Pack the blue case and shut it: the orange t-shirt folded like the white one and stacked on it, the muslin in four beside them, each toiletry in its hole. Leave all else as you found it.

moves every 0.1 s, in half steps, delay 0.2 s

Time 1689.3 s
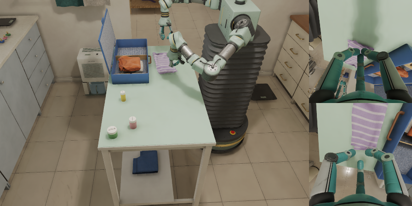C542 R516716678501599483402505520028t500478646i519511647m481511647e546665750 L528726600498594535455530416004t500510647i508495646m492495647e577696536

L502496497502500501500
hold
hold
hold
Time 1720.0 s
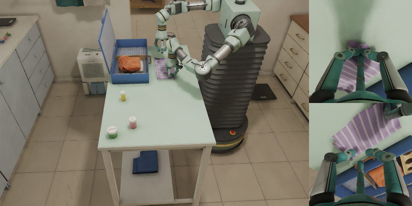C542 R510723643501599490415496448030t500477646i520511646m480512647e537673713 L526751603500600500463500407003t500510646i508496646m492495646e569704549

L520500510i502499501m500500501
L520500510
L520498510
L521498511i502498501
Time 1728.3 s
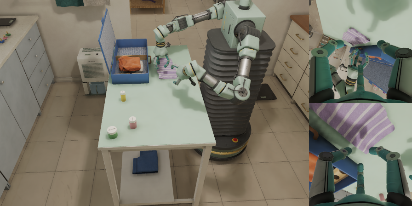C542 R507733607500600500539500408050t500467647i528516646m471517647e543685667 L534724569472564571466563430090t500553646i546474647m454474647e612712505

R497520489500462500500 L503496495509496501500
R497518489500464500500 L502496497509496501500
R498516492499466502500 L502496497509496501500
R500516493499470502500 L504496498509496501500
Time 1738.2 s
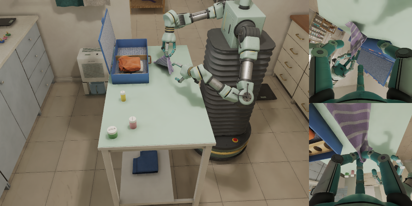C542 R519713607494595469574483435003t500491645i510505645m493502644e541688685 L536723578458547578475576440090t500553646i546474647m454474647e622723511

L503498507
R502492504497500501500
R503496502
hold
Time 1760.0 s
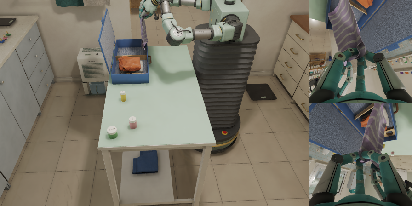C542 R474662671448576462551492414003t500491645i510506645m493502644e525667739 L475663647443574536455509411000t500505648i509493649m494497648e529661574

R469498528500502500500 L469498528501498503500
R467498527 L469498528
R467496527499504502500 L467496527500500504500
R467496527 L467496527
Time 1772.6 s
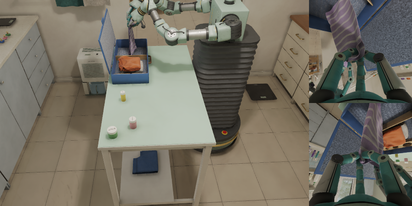C542 R449688694451580464542485411003t500491645i510506645m493501644e528684740 L452688670440574530461506408000t500505648i509493649m494497648e526677603

R528478501502492501500 L526476500501504494500
R528484501500492500500 L526480500501504494500
R528490501500492500500 L526486500
R526494500501492498500 L526492500501502494500
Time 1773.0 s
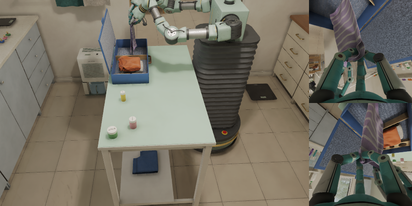C542 R453684694453580463545486412003t500491645i510506645m493501644e528681743 L455684670443575532460509409000t500505648i509493649m494497648e526674602

R526496500503492499500 L526496500501502494500
R524496499503492499500e502506501 L526498500501502494500
R523498500502492501500 L526498500501502494500
R523500500502492501500 L526498500
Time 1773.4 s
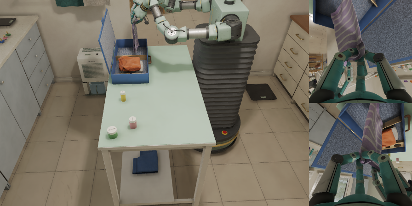C542 R457683694455580462549487414003t500491645i510506645m493501644e529681745 L459683671446577533459511409000t500505648i509493649m494497648e526673601

R522500502500492500500 L523500498500500496500
R522500499500492500500 L522500499500500496500
R519500500501494498500 L520502498501502494500
R517502499503494499500 L518502497
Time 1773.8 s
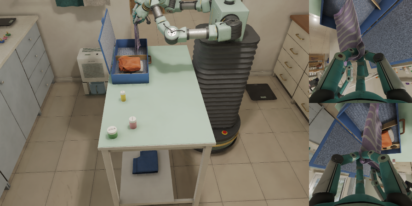C542 R460683695456580460553488416003t500491645i510506645m493501644e530682747 L463683671448578534459512410000t500505648i509493649m494497648e526673600

L514502497
hold
R504498498500500500500 L506498499
hold
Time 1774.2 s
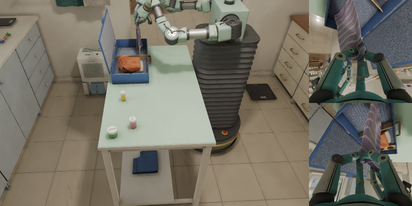C542 R463684695458581459556488418003t500491645i510506645m493501643e531683748 L465684671450579535459514410000t500505648i509493649m494497648e526674599

hold
hold
R504496498
hold
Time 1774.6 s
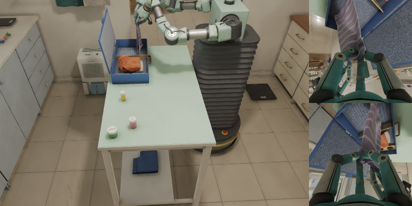C542 R463684695458581459556488418003t500491645i510506645m493501643e531683749 L465684671450579535458514410000t500505648i509493649m494497648e526674599

hold
hold
hold
hold
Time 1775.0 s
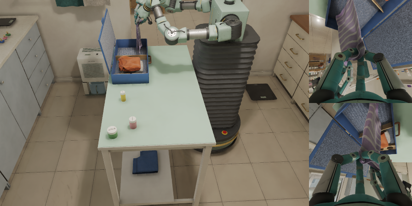C542 R463684695458581459556488418003t500491645i510506645m493501643e531683749 L465684671450579535458514410000t500505648i509493649m494497648e526674599

hold
hold
hold
hold
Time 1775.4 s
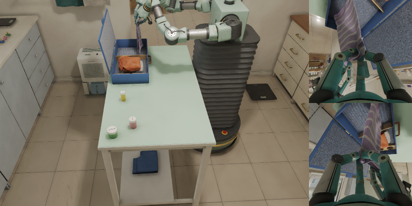C542 R463684695458581459556488418003t500491645i510506645m493501643e531683749 L465684671450579535458514410000t500505648i509493649m494497648e526674599

hold
hold
hold
hold
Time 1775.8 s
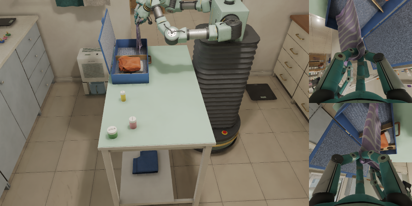C542 R463684695458581459556488418003t500491645i510506645m493501643e531683749 L465684671450579535458514410000t500505648i509493649m494497648e526674599

hold
hold
hold
hold
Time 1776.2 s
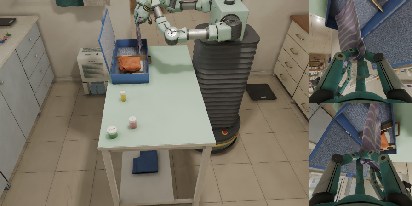C542 R463684695458581459556488418003t500491645i510506645m493501643e531683749 L465684671450579535458514410000t500505648i509493649m494497648e526674599

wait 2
R506500499 L508498498500498500500
R510502499500498500500 L513502499
R512504500 L517504499500496500500
R513506501500496500500 L517506499
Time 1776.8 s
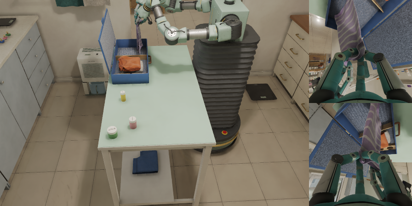C542 R463684695458581459556488418003t500491645i510506645m493501643e531683749 L465684671450579535459514410000t500505648i509493649m494497648e526674599

R513506499500496500500 L517506499500496500500
R513508499500494500500 L514506500500496500500
R510508499500494500500 L514508500502496501500
R507510500500494500500 L512508500502496501500e502518504
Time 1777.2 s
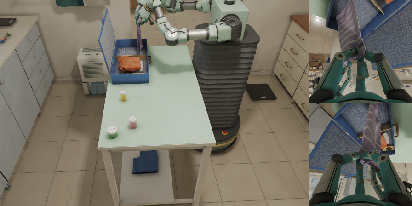C542 R465685695459581458557488419003t500491645i510506645m493501643e532684750 L468685671450579534460514409000t500505648i509493649m494497648e526675598

R506512499 L508510498500496500500e503520507
R502512497 L506512499e502516508
R498514496 L501514498500498500500
R495514497 L497516498
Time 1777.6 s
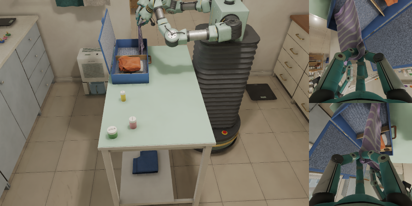C542 R465688695460581457560488421003t500491645i510506645m493501643e533686750 L469687672449579533462514408000t500505648i509493649m494497648e526677598

R492514497 L492516497
R489514498 L489516495
R488512497501502503500 L488514497
R488512497501504503500 L486512496499500502500
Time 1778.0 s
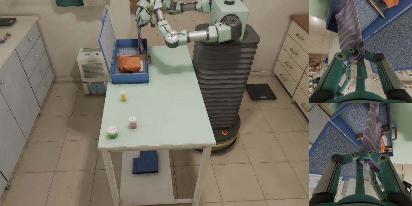C542 R464690695460581457560488421003t500491645i510506645m493501643e533688750 L468690671448579533463514408000t500505648i509493649m494497648e526679599

R485508498501506503500 L485510498500500504500
R485508498501506503500 L483508497499502506500
R483506497501506503500 L482506496499502506500
R482506496501506503500 L480506495499502506500
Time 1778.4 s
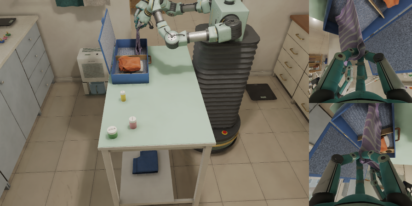C542 R462693695459581458559488420003t500491645i510506645m493501643e533690748 L465693671448579532463513408000t500505648i509493649m494497648e527681599

R482506496501506503500 L480506495499502506500
R482508496501506503500 L480508497499502506500
R483508497499506502500 L482508496
R485508498501506503500e494514475 L482508496500500504500
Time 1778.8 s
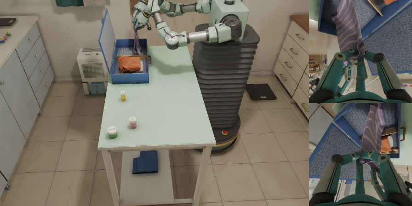C542 R458694695456580459556489418003t500491645i510506645m493501643e532691746 L462694671446578532462511408000t500505648i509493649m494497648e527682600

R485508498501506503500 L483508497500500504500
R486510496501506503500 L483510497500500504500
R488510497 L486510496500502504500
R488508497501504503500 L486510496500502504500
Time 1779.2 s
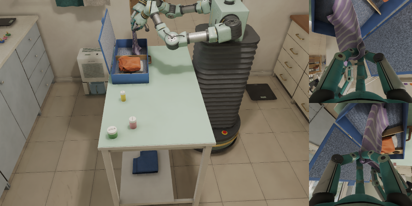C542 R455696695454580461554490416003t500491645i510506645m493501643e531692743 L458696671444577532461510408000t500505648i509493649m494497648e527683601

R489508498501504503500 L486508496500502504500
R489508498501504503500 L488508497500500504500
R489510498501504503500 L489510498500500504500
R490510496499504502500 L489510498500500504500
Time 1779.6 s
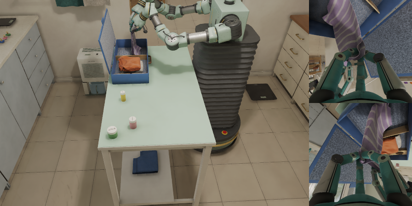C542 R452698695452579462552490415003t500491645i510506645m493501643e531694741 L455698671443575532460509409000t500505648i509493649m494497648e527684601

R490508496499504502500 L490510496
R493506496501504503500 L490508496500500504500
R493506496501504503500 L492506497
R495506497 L495506497
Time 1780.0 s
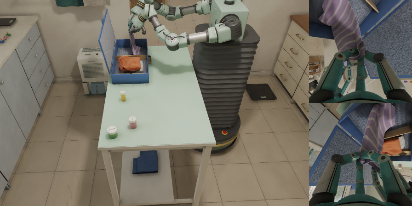C542 R450700695451579463550490414003t500491645i510506645m493501643e531695740 L453700671441574532460507409000t500505648i509493649m494497648e528685602

R497506498499502502500 L495506497499502502500
R497504498499502502500 L495506497
R498502499
hold
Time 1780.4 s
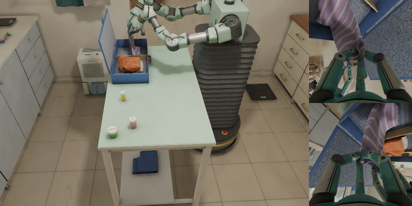C542 R449702694449578463549491413003t500491645i510506645m493501643e531696739 L451702671440574532459507409000t500505648i509493649m494497648e528686602

hold
hold
R501500498502500501500 L501498498501500503500
R497502498 L498500496
R493504496 L495504497
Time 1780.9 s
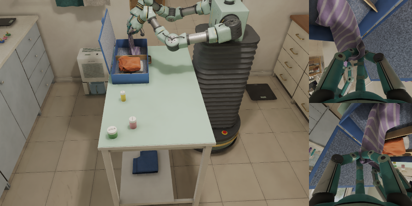C542 R448703694449578463548491413003t500491645i510506645m493501643e531697739 L450703671440574532459506409000t500505648i509493649m494497648e528686602

R492506497502500501500 L493506496
R492506497 L492506497499500502500
R492506497502502504500 L492506497
R490508496 L492506497
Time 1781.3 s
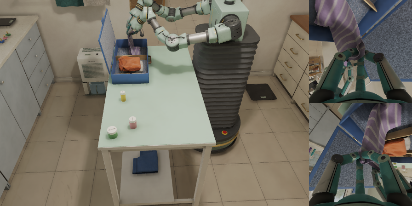C542 R447704694449578464548492413003t500491645i510506645m493501643e531697738 L449704670440573532459506409000t500505648i509493649m494497648e528687602

R490508496 L490508496501498503500
R489510495503500502500 L490508496501498503500
R488510497 L490510496500500504500
R488510497503500502500 L490510496
